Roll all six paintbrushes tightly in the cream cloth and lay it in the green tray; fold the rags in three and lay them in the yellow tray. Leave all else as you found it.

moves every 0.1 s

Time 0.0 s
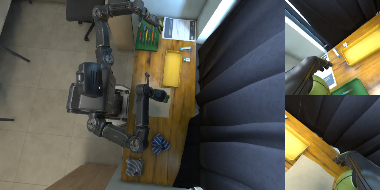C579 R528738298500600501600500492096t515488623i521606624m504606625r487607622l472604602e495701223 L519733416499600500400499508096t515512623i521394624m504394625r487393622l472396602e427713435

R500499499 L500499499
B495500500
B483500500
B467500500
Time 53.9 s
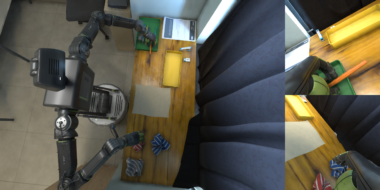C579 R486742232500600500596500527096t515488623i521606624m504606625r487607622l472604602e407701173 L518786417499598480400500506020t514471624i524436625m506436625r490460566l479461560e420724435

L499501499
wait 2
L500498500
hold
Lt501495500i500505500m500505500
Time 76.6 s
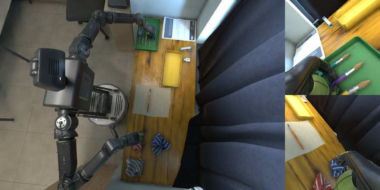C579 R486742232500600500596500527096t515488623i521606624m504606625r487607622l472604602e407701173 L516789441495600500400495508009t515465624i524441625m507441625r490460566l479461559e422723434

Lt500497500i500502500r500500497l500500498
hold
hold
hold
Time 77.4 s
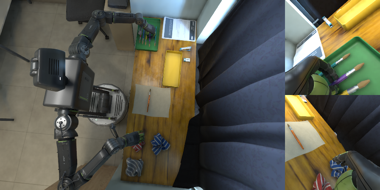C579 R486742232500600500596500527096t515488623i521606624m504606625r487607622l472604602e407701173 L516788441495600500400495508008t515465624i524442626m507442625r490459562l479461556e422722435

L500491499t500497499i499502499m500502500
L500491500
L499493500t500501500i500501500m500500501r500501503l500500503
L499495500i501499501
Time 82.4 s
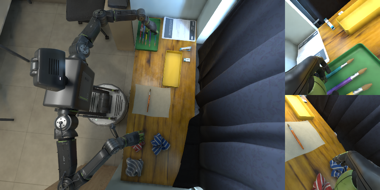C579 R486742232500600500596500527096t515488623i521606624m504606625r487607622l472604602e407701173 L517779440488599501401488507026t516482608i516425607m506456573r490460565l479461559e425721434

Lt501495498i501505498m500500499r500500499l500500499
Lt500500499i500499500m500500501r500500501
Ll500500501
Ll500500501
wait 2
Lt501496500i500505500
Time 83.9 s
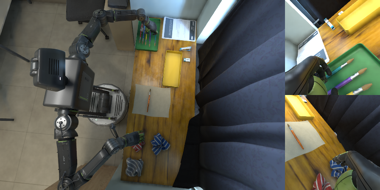C579 R486742232500600500596500527096t515488623i521606624m504606625r487607622l472604602e407701173 L517779440488599501401488507018t517477606i517431607m506457574r490460566l479461560e425721434

Lt500498500i500501500
Li500499500
hold
hold
Lt500495500i500505500
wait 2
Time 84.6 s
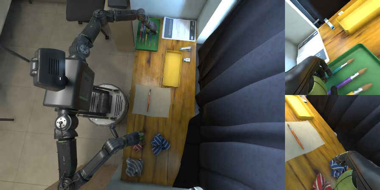C579 R486742232500600500596500527096t515488623i521606624m504606625r487607622l472604602e407701173 L517779440488599501401488507012t517472606i517434608m506457574r490460566l479461560e425721434

Lt500501500i500501500
Lt501499499i501504499m500500499r500500499l500500499
Lt501500500i500501500m500500501r499500500l500500499
Lt500497499i500504499m500500499r500500499
Lt500499501i500499501m500500501r500500501l500500501
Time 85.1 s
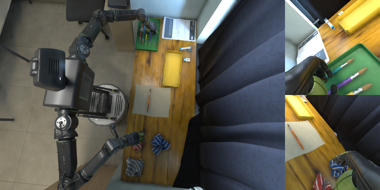C579 R486742232500600500596500527096t515488623i521606624m504606625r487607622l472604602e407701173 L517779440488599501401488507009t518471606i518437607m506457574r490460566l479461559e425721434

hold
hold
L500501499i500499500
L500504499
L499507500
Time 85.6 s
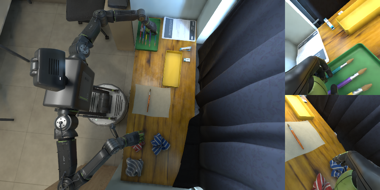C579 R486742232500600500596500527096t515488623i521606624m504606625r487607622l472604602e407701173 L517780440488599500401488507008t518470607i518436608m506457575r490460567l479461560e425721434

L498508501
L499509501
L499510500
L499510500
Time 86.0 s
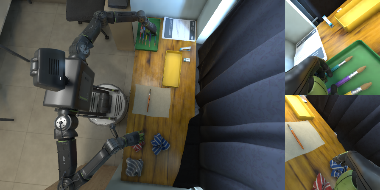C579 R486742232500600500596500527096t515488623i521606624m504606625r487607622l472604602e407701173 L517784441488599501401488507009t518470607i518436608m506457575r490460567l479461560e425723434

L499509500
L499509500r500500499
L499510500
L499510500
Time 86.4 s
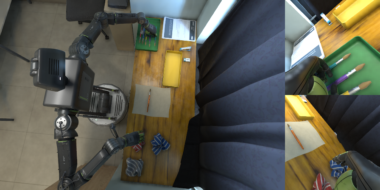C579 R486742232500600500596500527096t515488623i521606624m504606625r487607622l472604602e407701173 L517789441488599500401488507009t518470607i518436608m506457575r490460566l479461560e426725433

L499509500
L501507499500500499500
L504504499500500497500
L506501499500500496500
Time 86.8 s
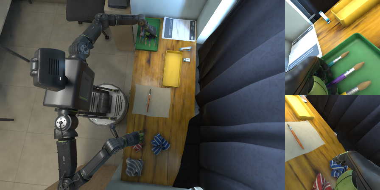C579 R486742232500600500596500527096t515488623i521606624m504606625r487607622l472604602e407701173 L518792441490599500401490507009t518470607i518436608m506457575r490460566l479461560e426727432

L505500499500500495500
L504500499500500495500
L503499500500500495500
L502499500500500496500
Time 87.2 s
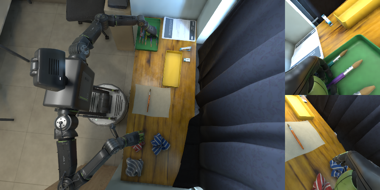C579 R486742232500600500596500527096t515488623i521606624m504606625r487607622l472604602e407701173 L520793441497600500400497507009t518470607i518436608m506457575r490460566l479461560e425728432

L501499500500500497500
hold
L499499499
hold
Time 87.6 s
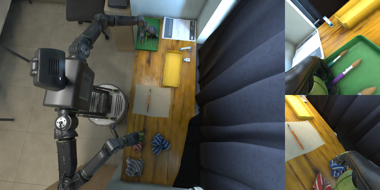C579 R486742232500600500596500527096t515488623i521606624m504606625r487607622l472604602e407701173 L521793441499600500400499507009t518470607i518436608m506457575r490460566l479461560e425728432

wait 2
L500499500
hold
L499500499
L499500499
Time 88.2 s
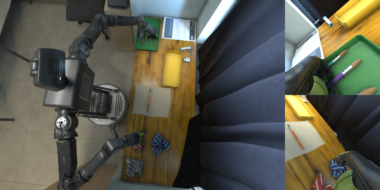C579 R486742232500600500596500527096t515488623i521606624m504606625r487607622l472604602e407701173 L520793441499600500400499507009t518470607i518436608m506457575r490460566l479461560e425728432

L499501500
Li499500500
Li499500500
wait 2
Lt500495499i501505500
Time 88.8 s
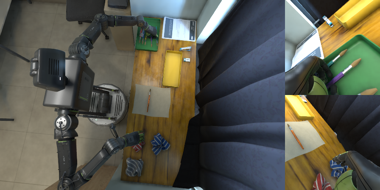C579 R486742232500600500596500527096t515488623i521606624m504606625r487607622l472604602e407701173 L520794441500600500400499507008t518470607i518436608m506457575r490460566l479461560e425728432

hold
L500500499t500496500
Li500504500
Lt500501500i500504500
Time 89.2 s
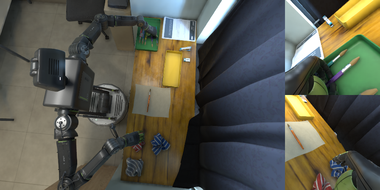C579 R486742232500600500596500527096t515488623i521606624m504606625r487607622l472604602e407701173 L521794441500600500400500507002t518466607i519441607m506457575r490460566l479461560e425728432

Lt500502499i500501500m500500499l500500499
L499501500t500499498i500502499m500500497r500500498l500500497
Lt500497498r500500497l501500497
L499500500t500496499i500502500m500500497r500500497
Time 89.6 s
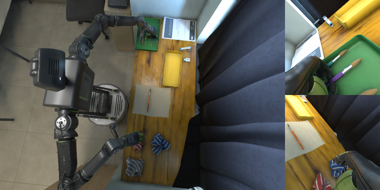C579 R486742232500600500596500527096t515488623i521606624m504606625r487607622l472604602e407701173 L521794441500600500400500507002t518467605i519443607m506457573r490460565l478461558e425728432

Li500503499m500500497r500500497l501499497
Lm500500497r500500497
Lt501497499m500500497r500500497l500500498
Lm500500497r500500497l500500498
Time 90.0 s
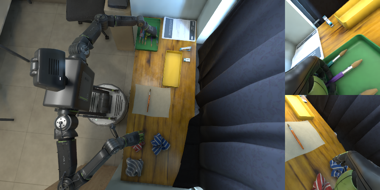C579 R486742232500600500596500527096t515488623i521606624m504606625r487607622l472604602e407701173 L521794441500600500400500507001t517466606i519443607m506457569r490460561l479460555e425728432

Lm500500497r500499498
Ll500499498
Lm500499498r500499499
hold
Lr499499499
hold
L499499500
